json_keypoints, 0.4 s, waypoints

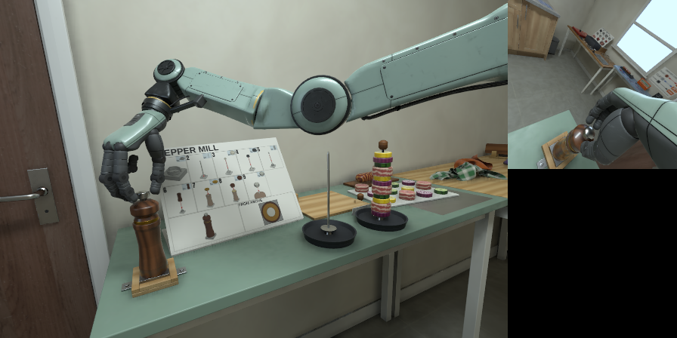R 812 134 203, 0 0 -100, 23 97 0, 35, tips 19 29 149, 31 83 150, 8 83 150, -13 49 80. Base. Camera 404 488 325, 40 -90 -19, -92 -39 -6
{"arm": {"points": [812.0, 133.5, 322.5, 805.7, 107.1, 202.5, 818.4, 160.2, 202.6], "thumb": [19.3, 29.1, 148.9], "index": [31.1, 82.8, 150.1], "middle": [8.0, 83.0, 150.1], "ring": [-13.3, 48.6, 79.6]}, "base": [0.0, 0.0, 0.000]}

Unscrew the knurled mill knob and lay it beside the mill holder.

{"arm": {"points": [811.6, 133.4, 322.9, 796.1, 111.3, 202.8, 827.4, 155.9, 202.9], "thumb": [19.1, 29.2, 148.9], "index": [31.2, 82.7, 150.2], "middle": [8.0, 83.3, 149.7], "ring": [-13.3, 48.6, 79.8]}}
